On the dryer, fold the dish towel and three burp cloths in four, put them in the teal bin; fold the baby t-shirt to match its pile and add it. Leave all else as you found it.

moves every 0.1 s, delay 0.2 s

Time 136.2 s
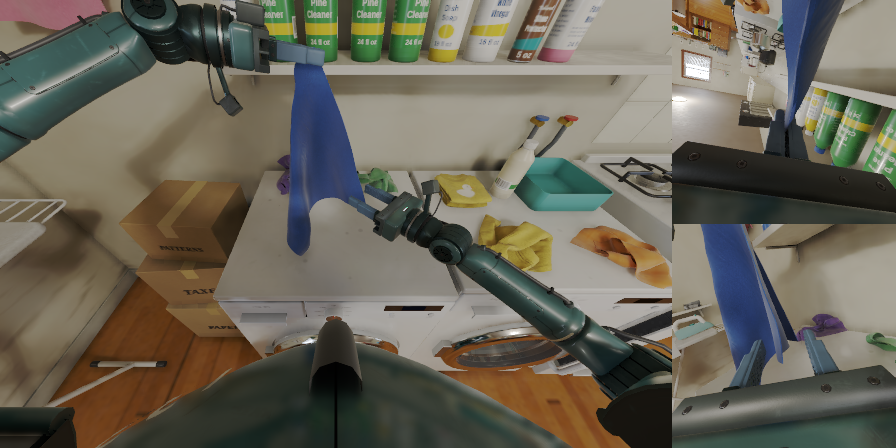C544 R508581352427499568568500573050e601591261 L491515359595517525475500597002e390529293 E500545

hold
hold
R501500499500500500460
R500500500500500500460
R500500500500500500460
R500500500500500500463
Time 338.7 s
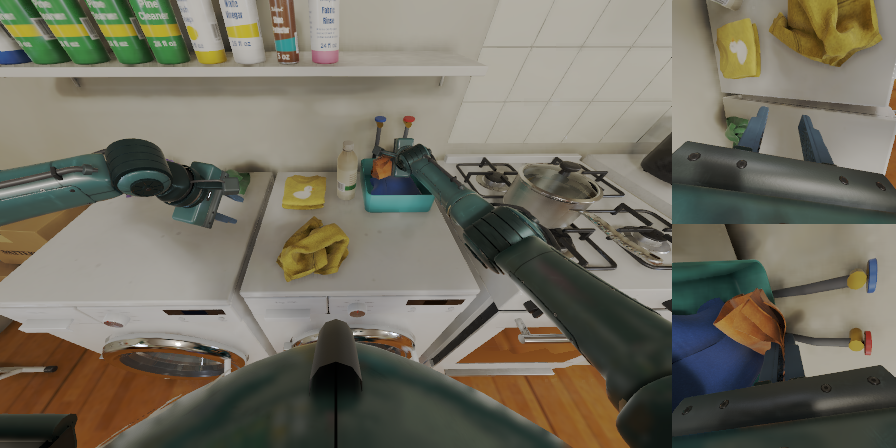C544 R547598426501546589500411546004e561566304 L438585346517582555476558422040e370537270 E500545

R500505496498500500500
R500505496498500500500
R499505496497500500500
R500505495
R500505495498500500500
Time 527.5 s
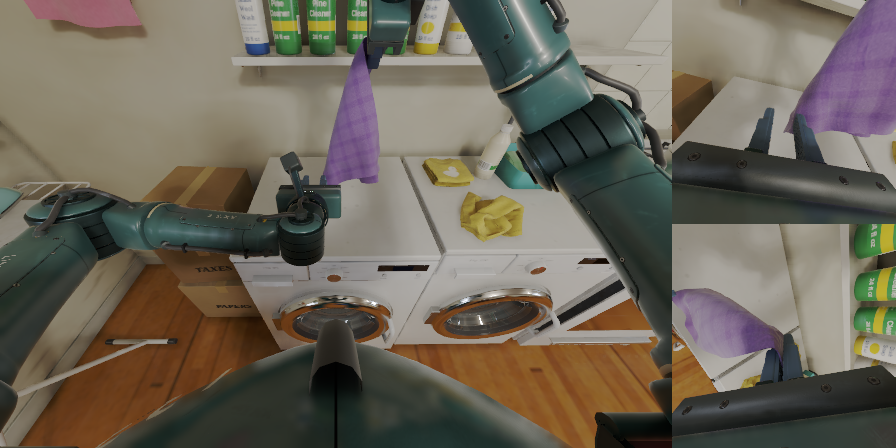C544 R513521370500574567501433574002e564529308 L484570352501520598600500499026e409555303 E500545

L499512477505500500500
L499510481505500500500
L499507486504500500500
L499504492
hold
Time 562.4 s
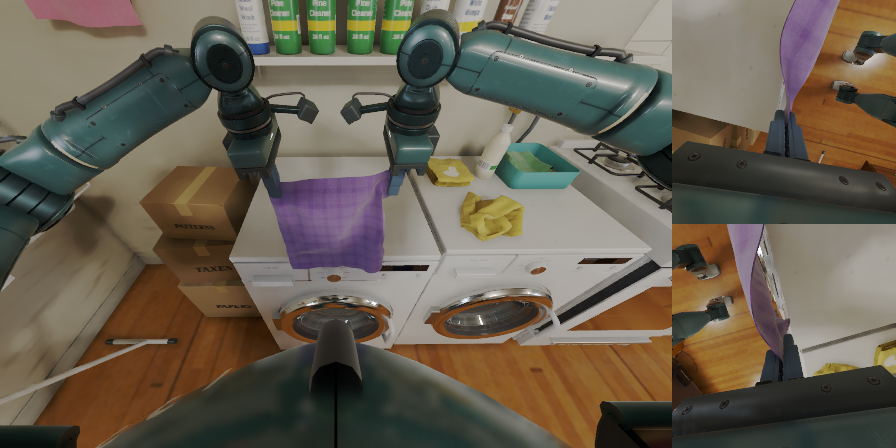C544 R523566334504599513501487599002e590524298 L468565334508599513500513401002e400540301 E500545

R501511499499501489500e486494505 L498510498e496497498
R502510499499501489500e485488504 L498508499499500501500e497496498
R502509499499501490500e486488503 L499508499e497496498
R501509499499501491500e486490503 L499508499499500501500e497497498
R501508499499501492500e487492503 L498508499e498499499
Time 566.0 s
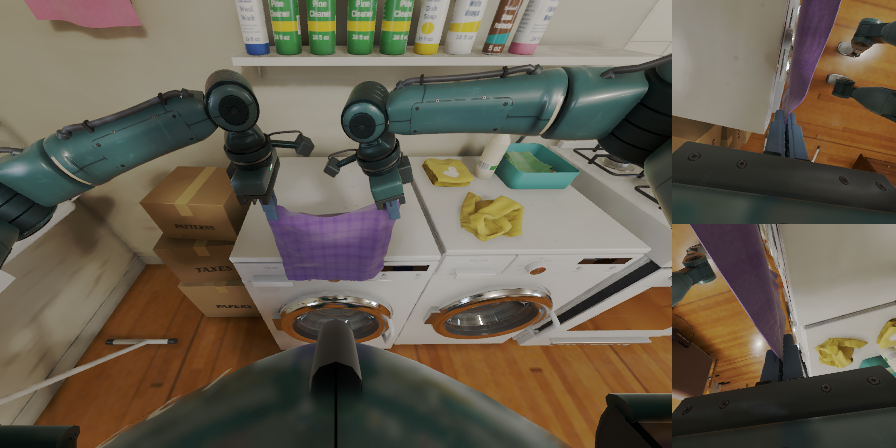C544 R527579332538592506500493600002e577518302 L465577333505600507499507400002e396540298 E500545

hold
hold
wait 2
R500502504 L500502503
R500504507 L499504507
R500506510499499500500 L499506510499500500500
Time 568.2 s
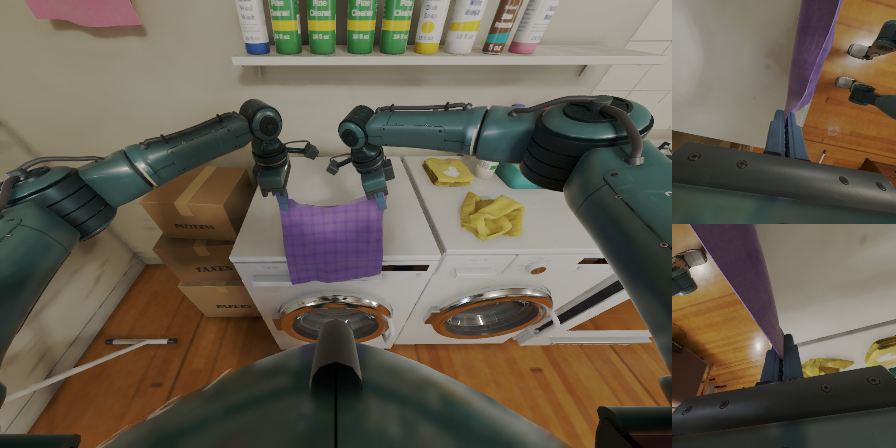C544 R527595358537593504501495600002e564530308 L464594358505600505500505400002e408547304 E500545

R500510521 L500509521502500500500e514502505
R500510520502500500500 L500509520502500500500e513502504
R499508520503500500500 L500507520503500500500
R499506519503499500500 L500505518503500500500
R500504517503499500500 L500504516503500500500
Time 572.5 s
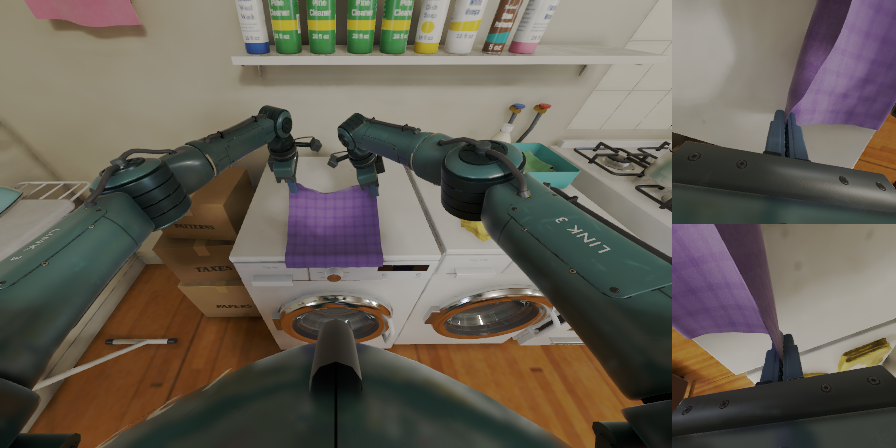C544 R527604382537591515501483599002e542541308 L464602388505598517500517401002e431547310 E500545

R500502505 L501501506501501500500
R500501505502500500500 L501501506502501500500
hold
R500500501
hold
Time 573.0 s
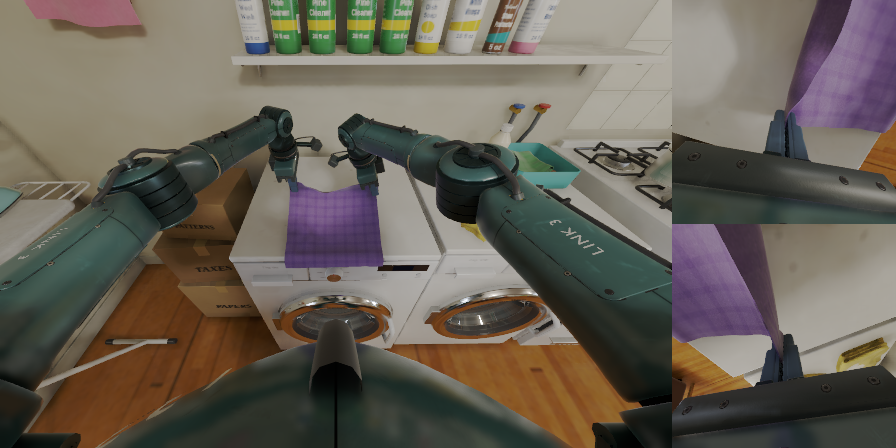C544 R527604384537591517501481598002e541542308 L465602390505598519499519402002e433547310 E500545

hold
hold
hold
R500500498 L500500497
R500501495 L500501493
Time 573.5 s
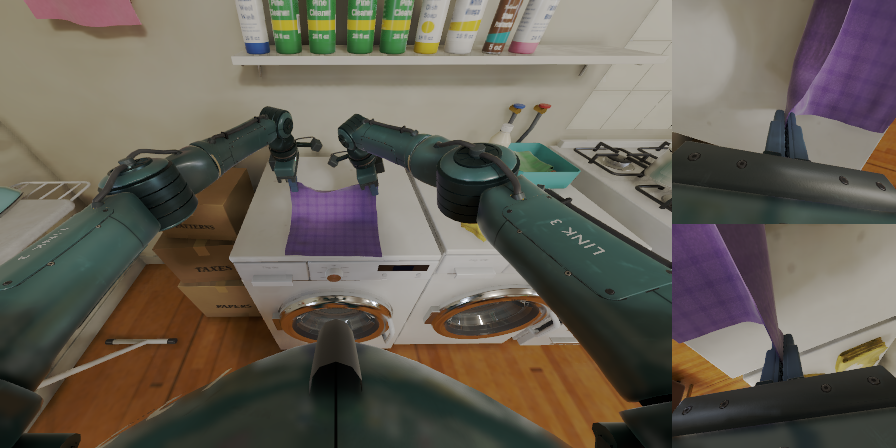C544 R527604384537591518501480598002e541542308 L465603390505598519499519402002e433547310 E500545

R500501493501499499500 L499501490501500500500
R500501492 L499501488
R500501491501500500500e516491501 L499501485501500500500
R500502490502500500500 L500502484502500500500
R501502488502500500500 L500502483503500500500
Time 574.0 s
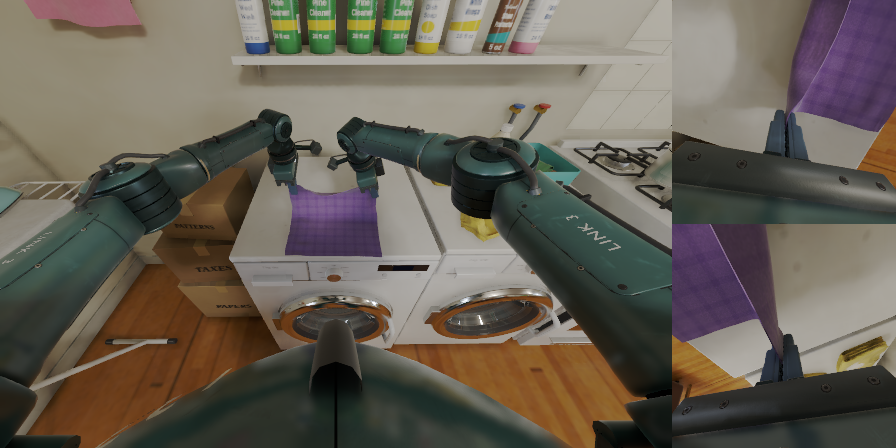C544 R527605382538590519500479598002e547540309 L464603386505598520499521402002e426548309 E500545

R501502487503500500500 L500503482503500500500
R500502486504500501500 L500502482504500500500
R500503485505500500500 L500502481504500500500e477501491
R501503484505500500500 L500502480505500500500e478501491
R501503484505500500500 L500503480506500499500e478502490
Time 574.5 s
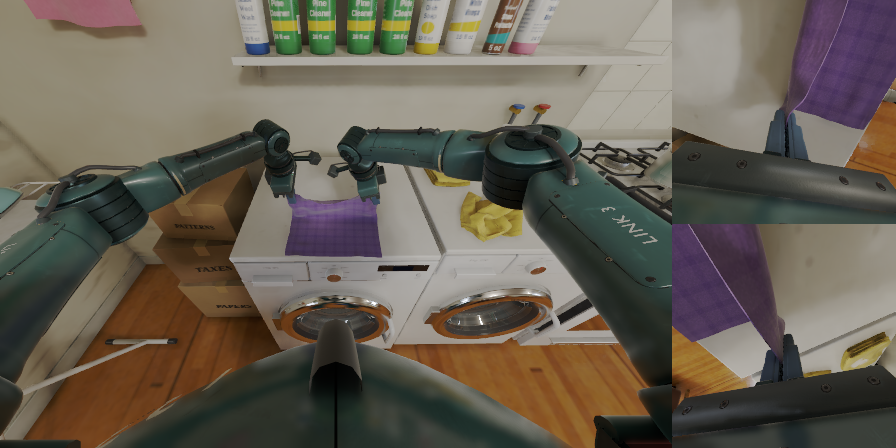C544 R527606376538589524500474597002e557537309 L464604377505596526500526403002e414551305 E500545

R501505483506500500500 L500505479507500500500e480504490
R500507482508500500500 L500506479508500500500e480504489
R500508481509500500500 L500507479508500500500
R501508482509501500500 L499508479508500500500
R501509482508501500500 L500508480509500500500
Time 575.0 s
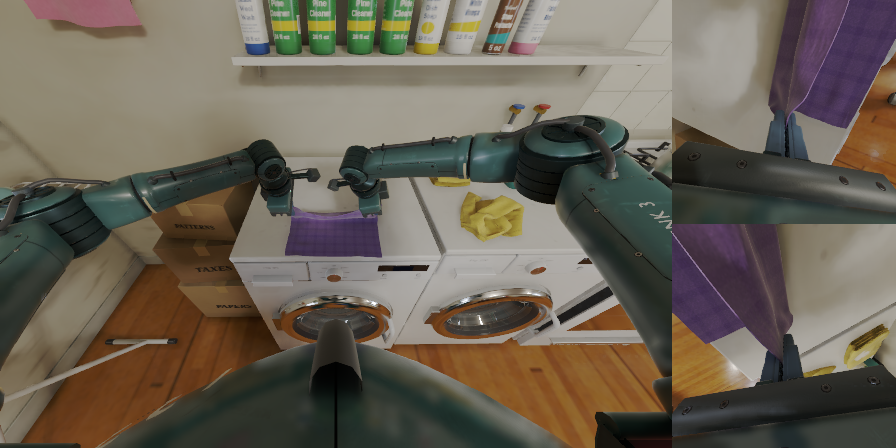C544 R528608367537586535500463593002e565534308 L464606367505593537500538407002e402552300 E500545

R501510483509500500500e505499499 L500509480509500500500
R500511484510500500500 L500511481509500500500
R501511485510500500500 L500511483510500500500
R501511486509500500500 L500512483510500500500
R501510486509500500500 L500511484510500500500
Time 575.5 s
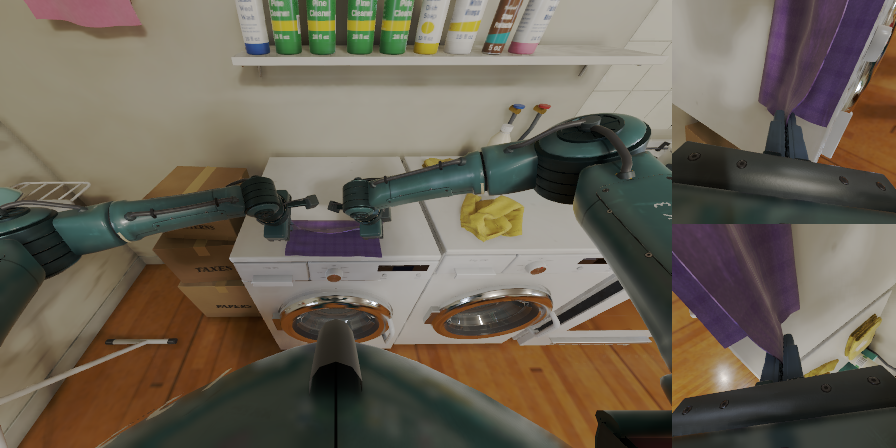C544 R528613358537580547500449586002e569534307 L464610357505586550500550414002e394556294 E500545

R501510487509501499500 L500510486509500500500
R501510488509501499500 L500510487509500500500
R501510489509500500500 L500510488509500500500
R500508490508500500500 L500509489508500500500
R500508491507500500500 L500508491507500500500
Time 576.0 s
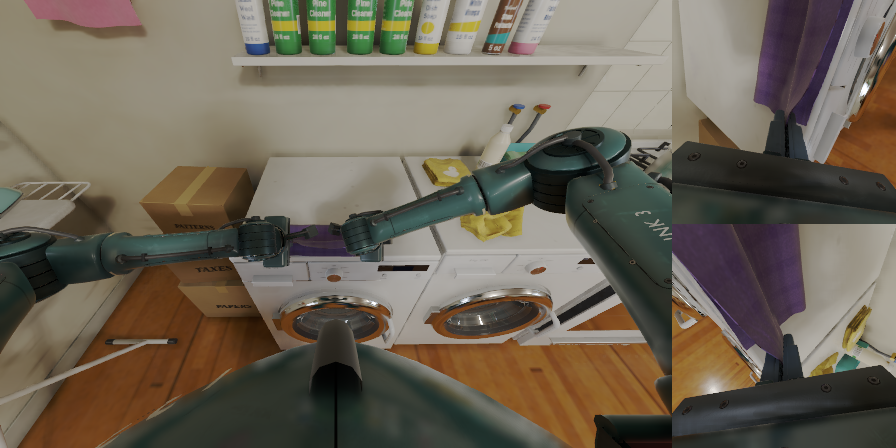C544 R528619350538569561500434575002e569538307 L464617348505575566500566425002e391563289 E500545

R500506492506500500500 L500507491506500500500
R501506493505500500500 L500506492505500500500
R500504495505500500500 L500504494505500500500
R500502497 L500503497
L500501499
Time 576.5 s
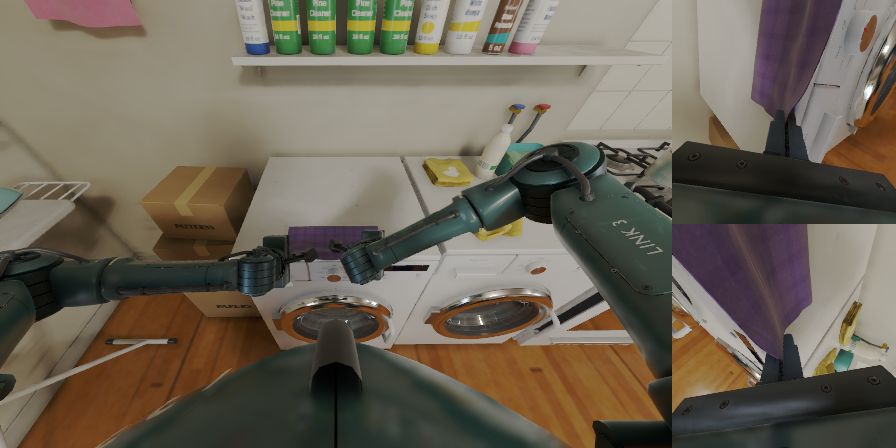C544 R528622346537562569500425566002e568542308 L464621343505566575500575434002e390568286 E500545

hold
hold
hold
R500498503499500500500 L500497503499500500500
R500495505497500500500 L500494506497500500500
R500492507495500500500 L500491508495500500500
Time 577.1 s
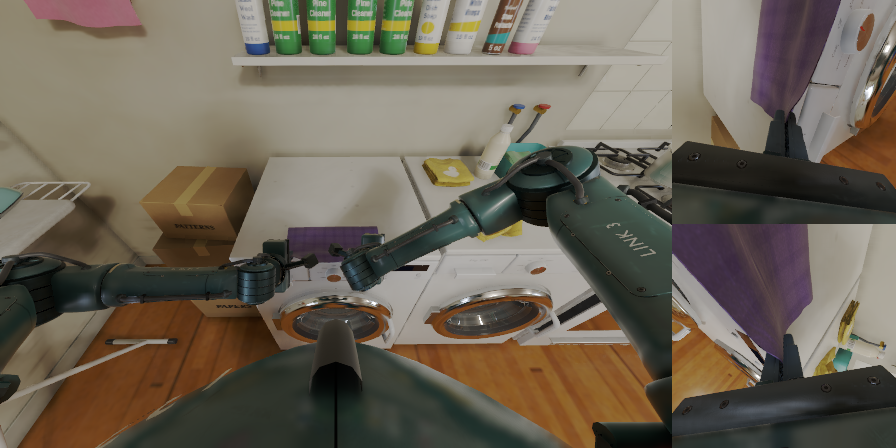C544 R528623345537560571500424565002e567543308 L464621342505565576500576435002e390569285 E500545

R499490508494500500500e501486501 L500489509494500500500
R499488510493500500500e501485500 L500488511493500500500e501484509
R499486511493500500500 L500487512492500500500
R499486512492500500500 L500485514492501500500
R499486513491500500500 L500485514491501500500
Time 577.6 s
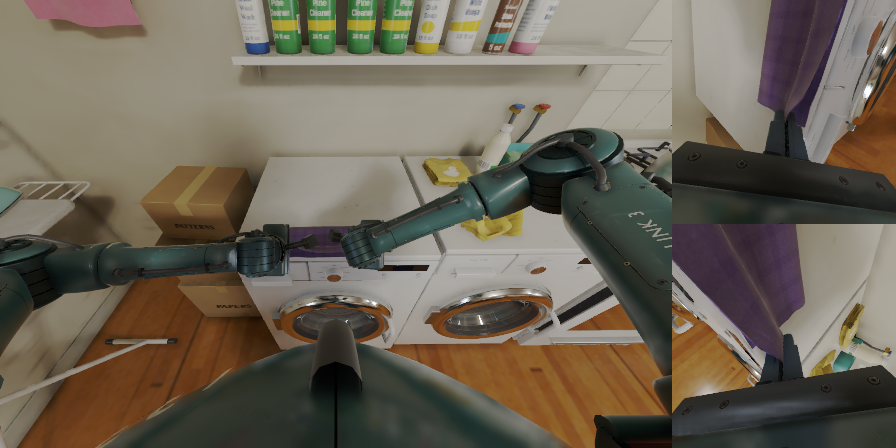C544 R528618349537566565500430571002e568538308 L464617346505571570500570429002e390564288 E500545

R499487515490500500500 L500486517491500500500
R499488516490500500500 L500488519490500500500
R499489516490500500500 L500488520489500500500
R499489517490500500500 L500488520489500500500
R499490517489500501500 L500489520490500501500
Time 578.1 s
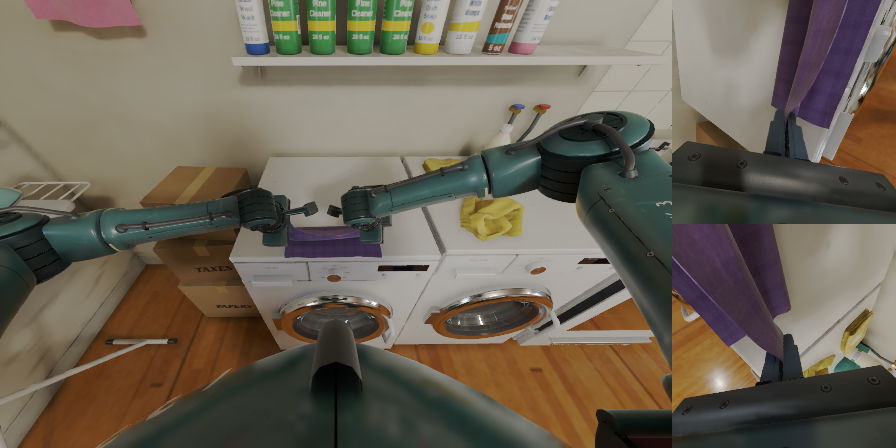C544 R528611357538577551500444583002e570533307 L464609355506583556500556417002e393556293 E500545

R499492518490500501500 L500491521490500500500
R500496518491499500500 L500495522491500500500
R499499519492499500500 L500499522492500500500
R500501519492500500500 L501500521492500500500
R499502518493500500500 L501500520493500500500
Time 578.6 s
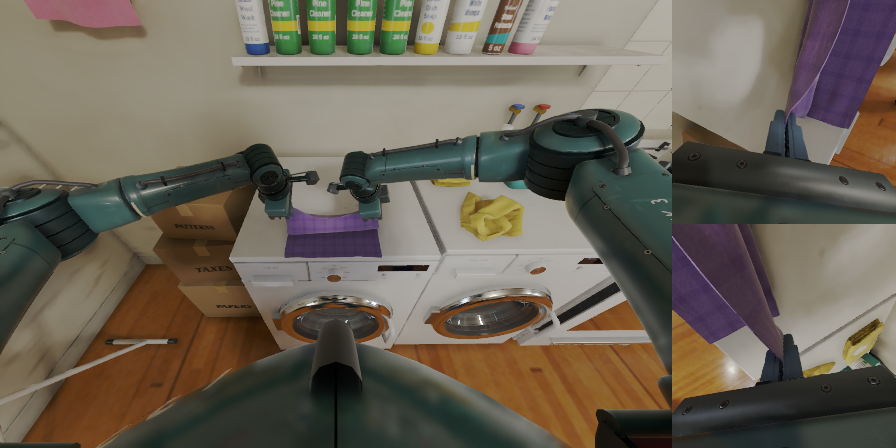C544 R528607366538585537500460592002e567532308 L464604367506592540499540408002e400552299 E500545

R500501516494500500500 L500500518494500500500
R500501514495500500500 L499501516495500500500
R500500511496500500500 L500500513495500500500
R500500509497500500500 L500500511496500500500
R500500505498500500500 L500500506
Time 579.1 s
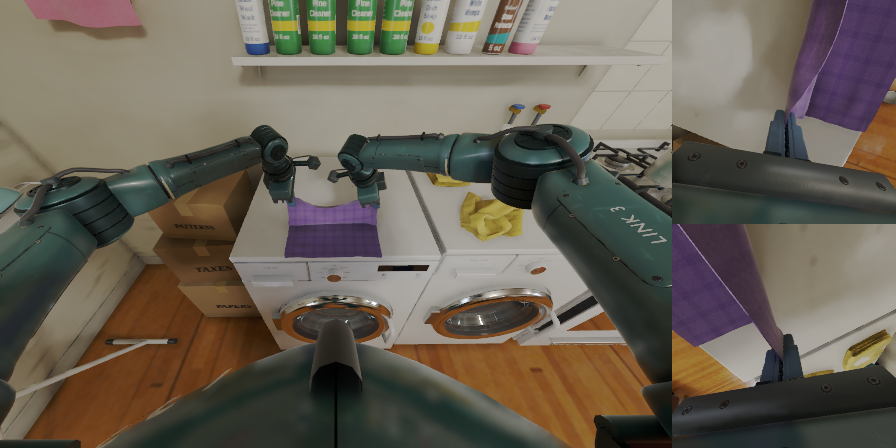C544 R528608375538589526501472596002e559537309 L464605376506596528500528404002e410551304 E500545

hold
hold
hold
hold
R500501498 L500502497501500500500
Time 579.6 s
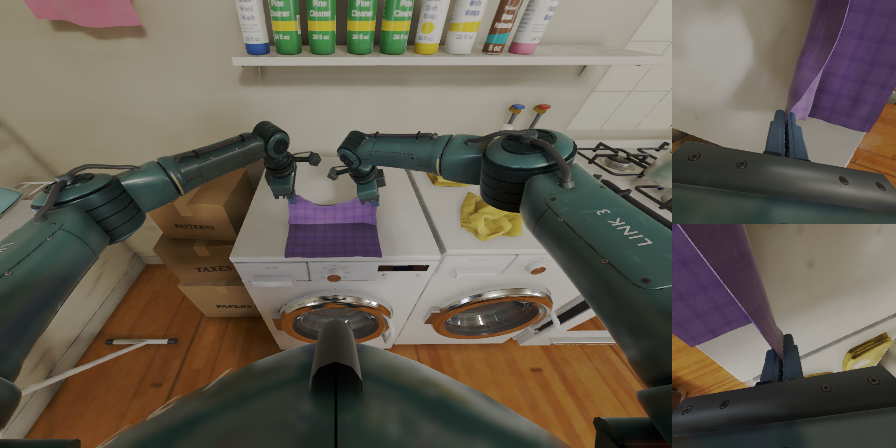C544 R527608376538590524501474597002e555538309 L465605378506596526499526403002e414550306 E500545

R500503494502500500500 L500503493502500500500
R501504492503500499500e508494499 L499505490503500501500
R501504491504500499500 L499505488504500501500
R500505489505500500500 L500506486505499500500
R500507488506500501500 L500507485506499500500
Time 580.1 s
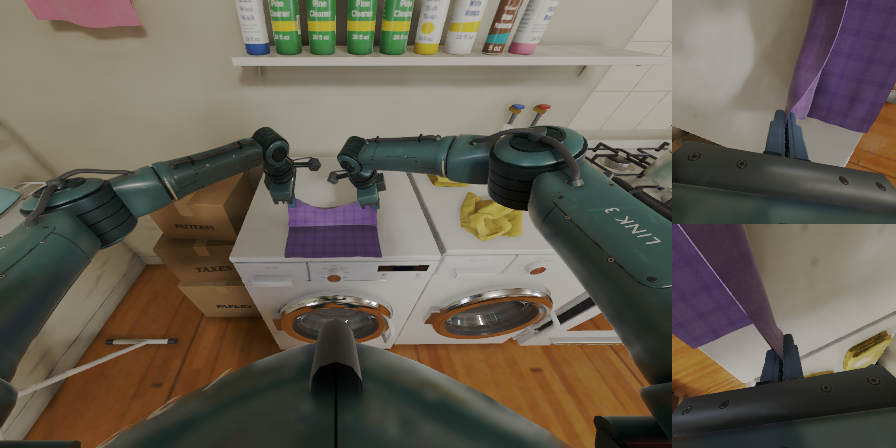C544 R527609375538589526500471596002e557537309 L464606376505596529499529404002e411551305 E500545

R501507487507500500500 L500508484507500500500e482502491
R501507486509500500500 L499509483509500500500
R501508485510500500500 L499509482510500500500
R500508485510500500500 L500510482510500500500
R501510485511500500500 L500510483511500500500
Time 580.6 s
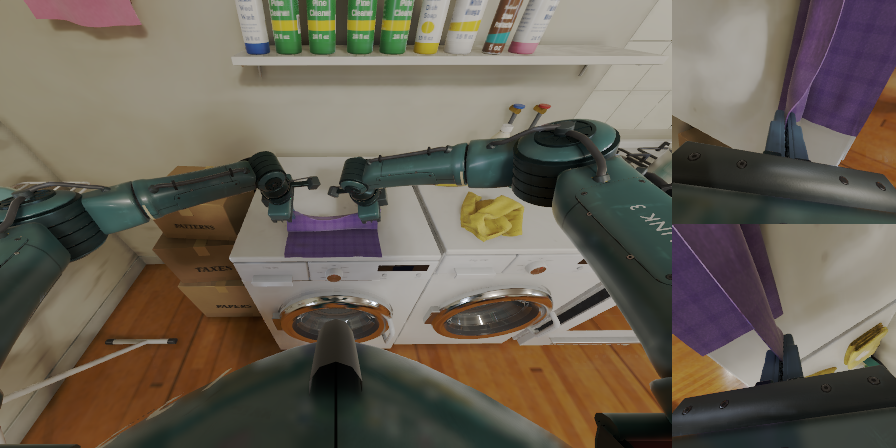C544 R528612367538584539500457590002e564535308 L464610367505590543500543410002e402553300 E500545

R501511486512500500500 L500511483512500500500
R501511486512501500500e500501500 L500511484512500500500
R501510487512501500500e497504501 L500512485512500500500
R501509489511500499500 L500511487512500500500
R501510490510500499500 L500510488511500500500
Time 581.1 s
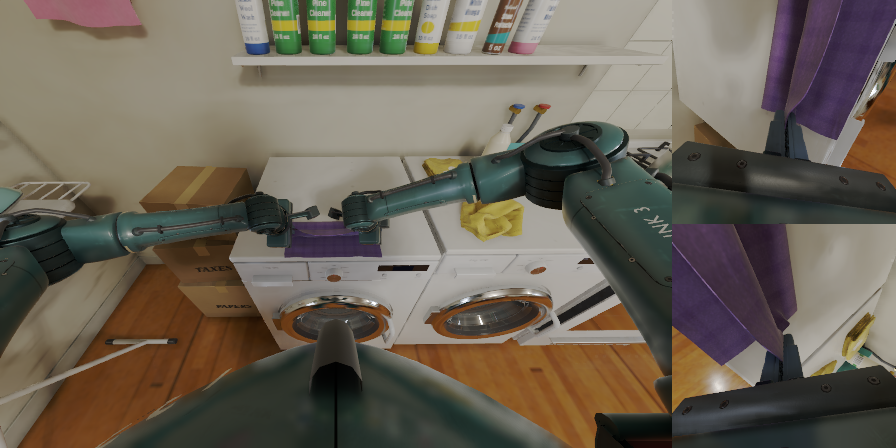C544 R528618360538574556500439579002e567536308 L464616358504580560500560420002e395558294 E500545

R501509491510500500500 L500510490510500500500
R500508492509500500500e502515499 L500509491509500500500
R500506494507500500500e502517499 L500507492507500500500
R500505495506500500500e502513499 L500505494506500500500
Re502508499
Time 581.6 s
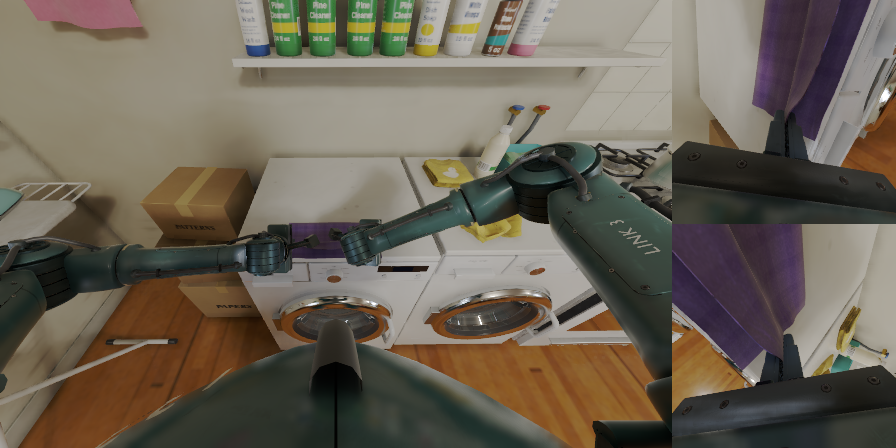C544 R528623355538563568500426568002e567542308 L464622352505567574500574433002e393566289 E500545

hold
L500500500
hold
hold
hold
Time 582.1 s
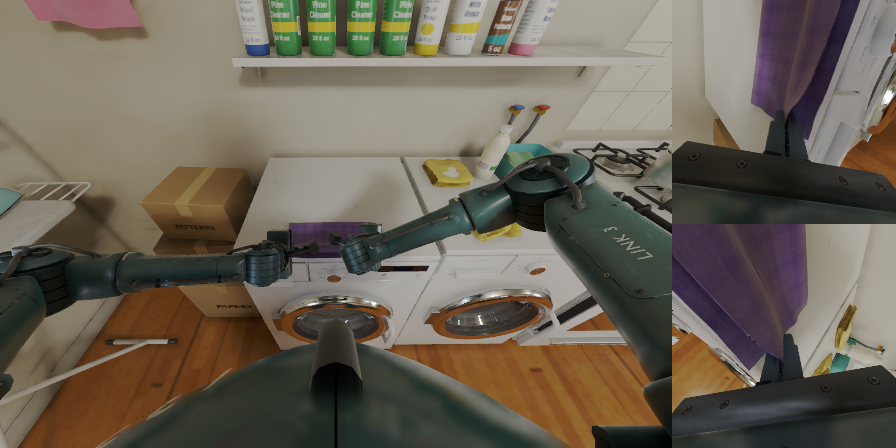C544 R528624354538560571500424565002e568546307 L464623351505564576500576436002e392568288 E500545

R500502499 L500502500
R500503499 L500504500500501500500
R500504499501501500500 L500505499500501499500
R500504500 L500504499
hold
hold
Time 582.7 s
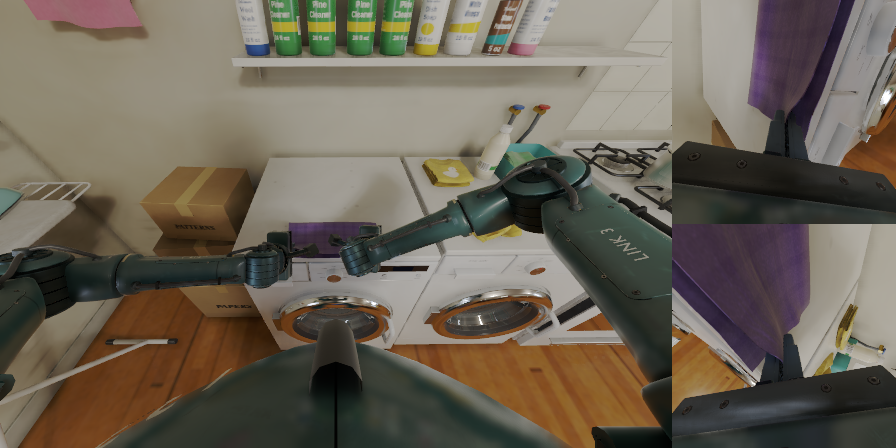C544 R528625354538559571500423564002e567546307 L464624351506564576500576435002e392568288 E500545

R500503500
hold
R500503499 L500501499
R500503496 L500501497
R500503494 L500502494
R500503492 L500502493
R500502492 L500502494
R501502493 L500502494
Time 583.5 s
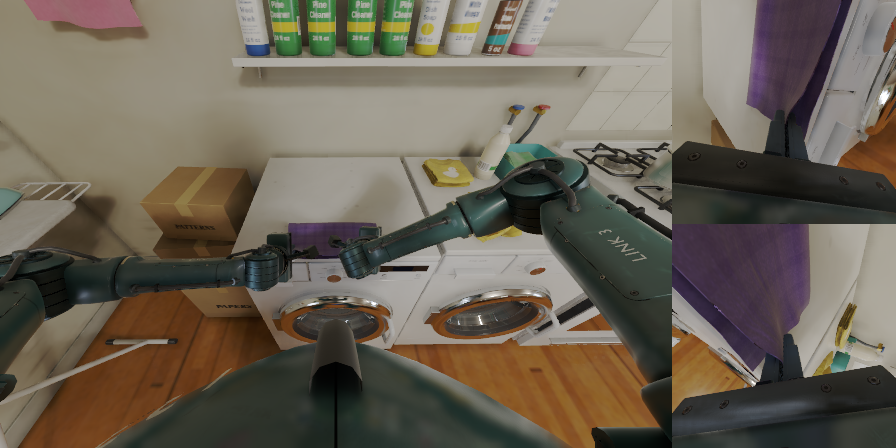C544 R528625353538559571500423563002e567547307 L464624349506564577500577436002e392569287 E500545

R501502493 L500502493
R501502493 L500502493
R500502494 L500503494
hold
hold
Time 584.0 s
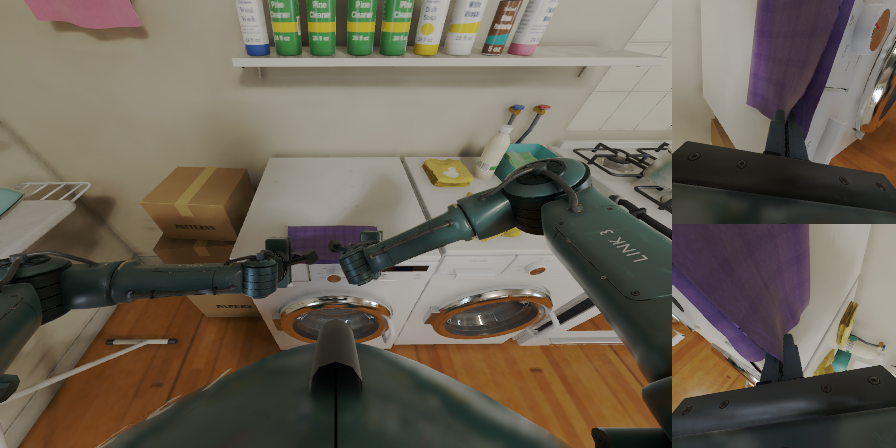C544 R528625349538559571500423564002e568547307 L464624346506564577500577436002e391569286 E500545

hold
R500500499 L500500499
R500498499499500500516 L500498500499500500516
R500496500 L500496501
R500495501 L500496501
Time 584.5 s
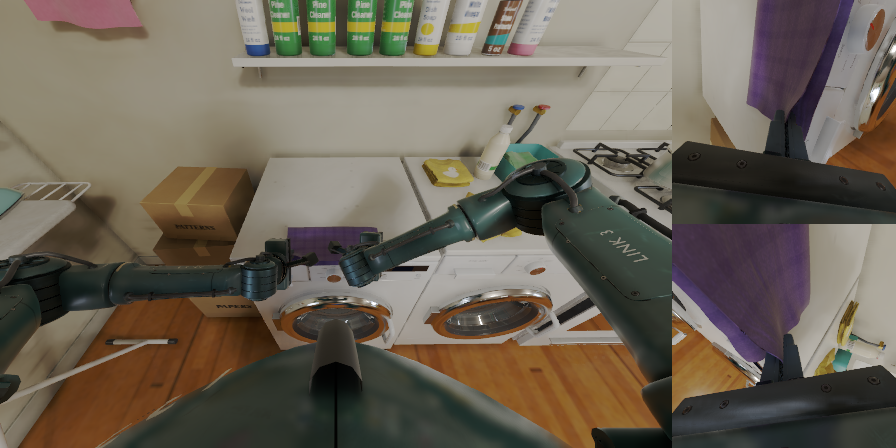C544 R528624348538559571500423564002e568547307 L464624345506564577500577436002e391570286 E500545

L500497501
hold
hold
hold
hold
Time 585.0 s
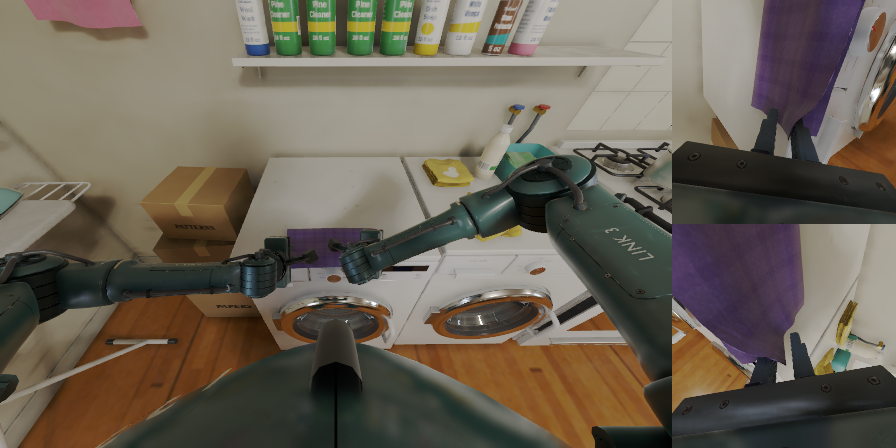C544 R528623348538559571500423564018e568546307 L464623345506564576500576435018e390569286 E500545

R499497497 L499497497
R497494493e498495501 L499493493
R494491489e497491502 L499490489
R493489487500499500500e497493501 L499488487e496495499
R493488486501499500500 L498487486e495491499
R495490486502499501506 L496486487499500501500e494492497
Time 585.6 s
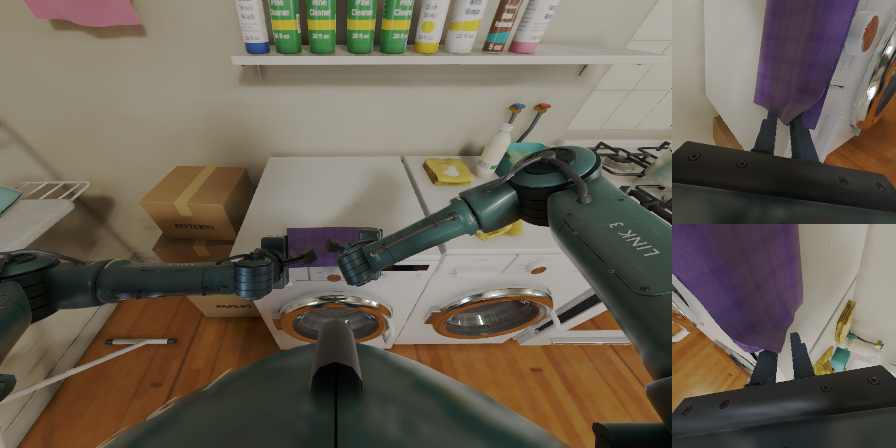C544 R526619345538559571500423564018e567543308 L464618342506564576500576435018e389567286 E500545

R498498487506497501500 L492489492496501501500e491490496
R501503489510495502507 L489489499494503501497
R503507488512493502500 L487490502492504502497
R504507488513493502505 L486490502491504502500
R504506488513493503500 L485490502491503502500
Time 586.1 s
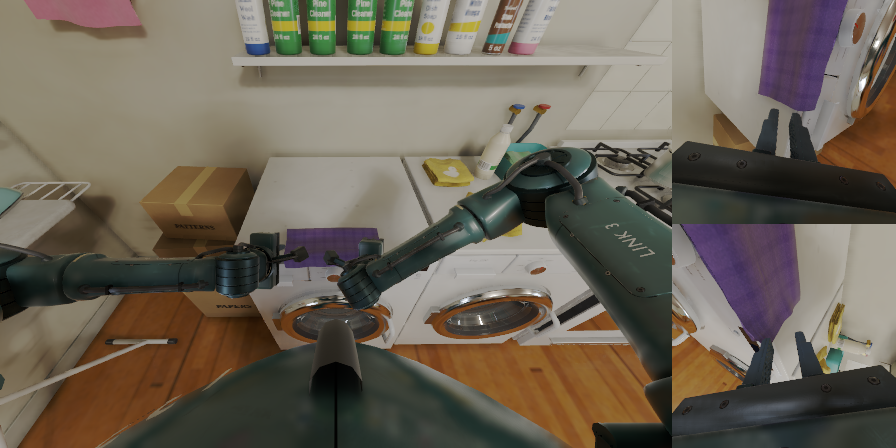C544 R524617338532552579499417556029e567544308 L460612338507569572497572431015e385562284 E500545

R503506487513493503506e502519497 L485490502492503502500
R503506487513493503500e505524495 L485490502492503502500
R503507488513493503504e508527493 L485490503491504502500
R501508494513493502500e508527492 L485489507491504502500
R499510501512493502504e508524492 L485489511492505502500
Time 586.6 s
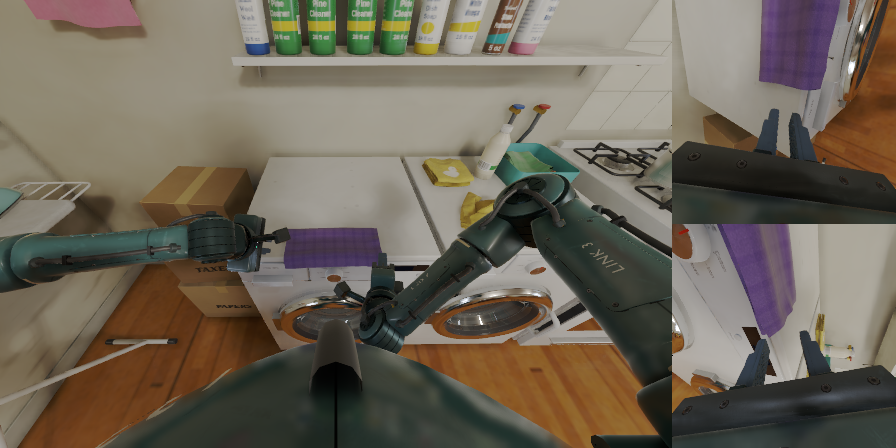C544 R526621331518533593497406534044e568553306 L452607339508580560490560421015e379553281 E500545

R498510505511493502500e507521492 L485489512493505502500
R499509505511494502504e506521491 L486490512493505502500
R499508503510495502500e505518492 L487490511494504501500
R499508503508496502500e503515493 L489492510495504501500
R499506503507496502500e502512494 L490493508496503501500
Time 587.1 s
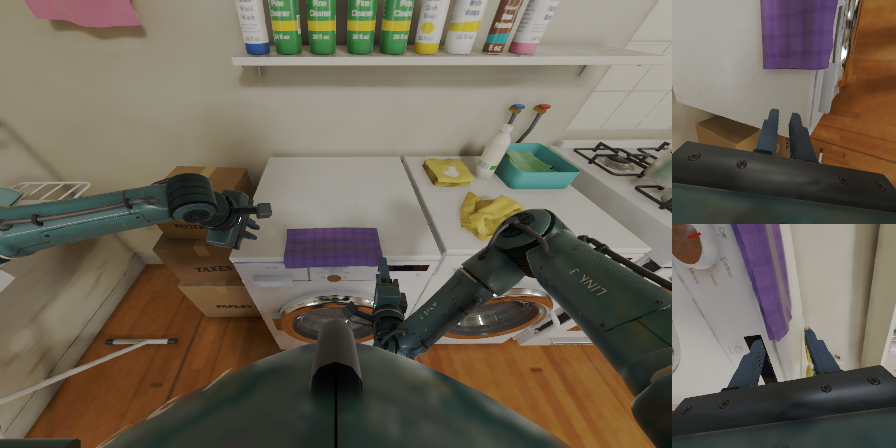C544 R526625332506513599498401513052e572565302 L444601345510588547481548414015e376546279 E500545

R499505502505497501500e503510495 L493495506496503501500
R499503500503498501500 L496497504
hold
hold
hold
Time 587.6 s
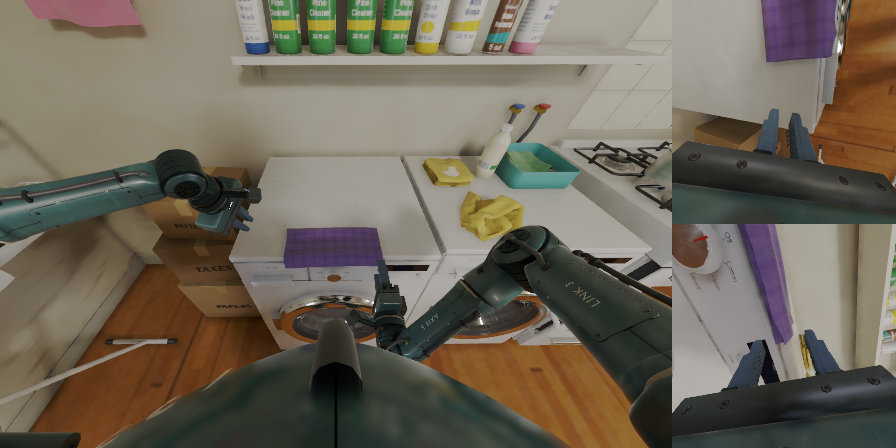C544 R525628332500503600501400503052e573571299 L441598348511591541476542413015e376544279 E500545

R500500502
R500500504e504501498
R500500506e506502497
R500501506e505503497
R499501506e503502498
R499501506e502502498
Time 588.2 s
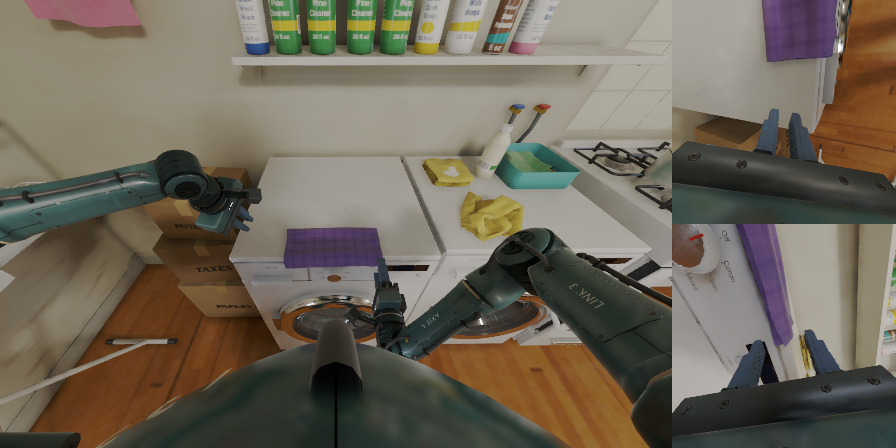C544 R525628334500503600500400503052e574572298 L441598348511590541476543413015e376544279 E500545

R499500506e502501499
R499500506e502501499
R499500506e502501499
R499501505500500500497e502501498
R499501505e502501498
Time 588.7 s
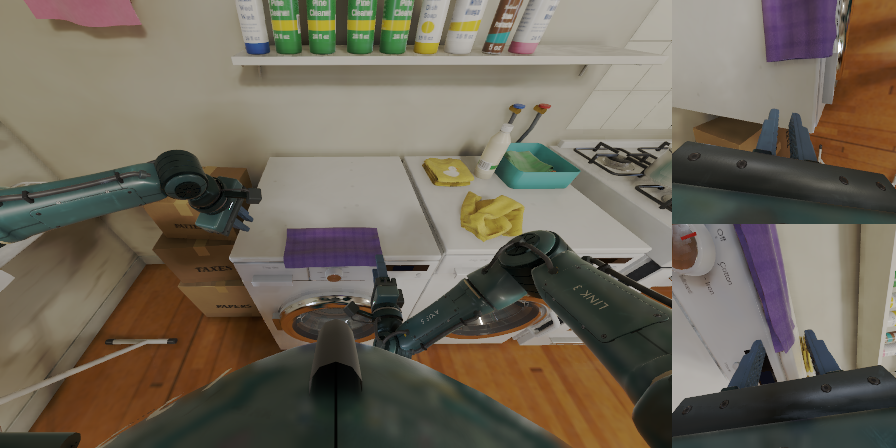C544 R524628337500503600500400503052e576572297 L441598348511590541476543413015e376544279 E500545

R499500506e502501499
R500500506500500500485e503501499
R500498504e504500499
R500496502e504499499
R500495501e505499499
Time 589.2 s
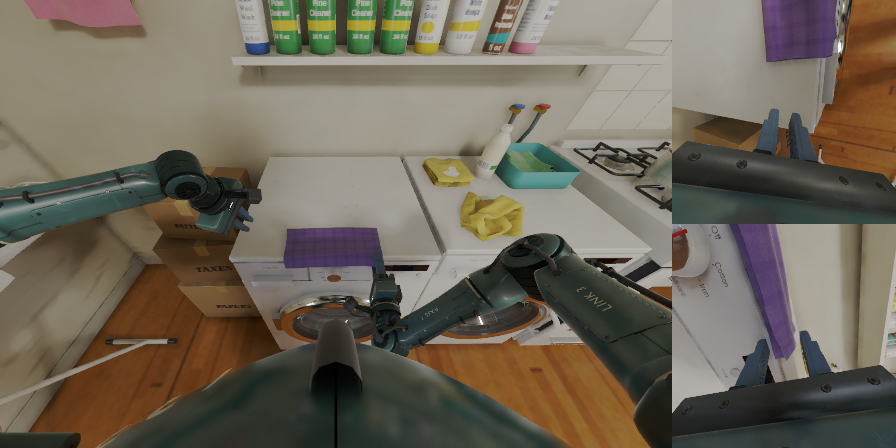C544 R524628340500503600500400503036e577573297 L441598348511590541476543413015e376544279 E500545

R500494501500500500486e506499498
R499494500e506500497
R499496500e505501497
Re503501498
hold
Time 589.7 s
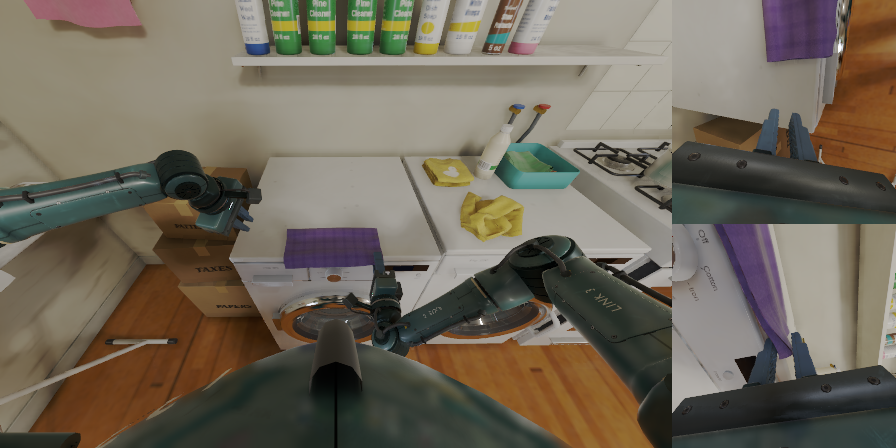C544 R524626341500504600500400504020e579573296 L441598348511590541476543413015e376544279 E500545

hold
hold
R500502500500500500492
R500504500500500500480e503506496
hold
hold
